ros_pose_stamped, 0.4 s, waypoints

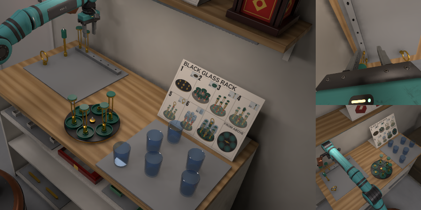R 892 -147 199, 0 0 -100, -96 27 0, 50. Base. Camera -449 -1083 1064, 73 27 -63, 43 -90 11
pose: {position: {x: 0.8923, y: -0.1466, z: 0.1986}, orientation: {x: 0.605, y: -0.796, z: 0.001, w: 0.002}}
gripper: {position: 0.0496}
base: {forward: 0.0000, left: 0.0000, turn_left: 0.000}

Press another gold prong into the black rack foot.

pose: {position: {x: 0.9623, y: -0.0769, z: 0.1891}, orientation: {x: 0.610, y: -0.792, z: -0.002, w: 0.001}}
base: {forward: -0.0001, left: -0.0001, turn_left: 0.000}
